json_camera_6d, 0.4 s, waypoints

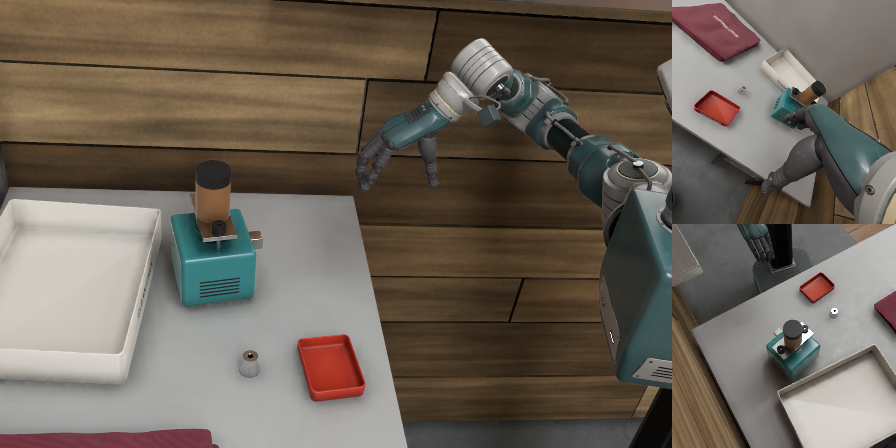R 104 -69 1266, -11 80 59, -97 3 -22, 96, tips 15 -12 123, 21 106 124, 4 106 125, -13 107 122, -28 104 102. Base. Camera 953, 11 -80 -59
{"arm": {"position": [0.104, -0.069, 1.266], "rotation": [0.196, 0.600, -0.776, -0.975, 0.031, -0.222], "gripper": 0.096, "thumb": [0.015, -0.012, 0.123], "index": [0.021, 0.106, 0.124], "middle": [0.004, 0.106, 0.125], "ring": [-0.013, 0.107, 0.122], "little": [-0.028, 0.104, 0.102]}, "base": [0.000, 0.000, 0.000]}

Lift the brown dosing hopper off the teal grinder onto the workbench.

{"arm": {"position": [0.100, -0.068, 1.265], "rotation": [0.196, 0.600, -0.775, -0.975, 0.035, -0.220], "gripper": 0.096, "thumb": [0.015, -0.012, 0.123], "index": [0.021, 0.106, 0.124], "middle": [0.004, 0.106, 0.125], "ring": [-0.013, 0.107, 0.122], "little": [-0.028, 0.104, 0.102]}, "base": [0.072, 0.036, -0.026]}
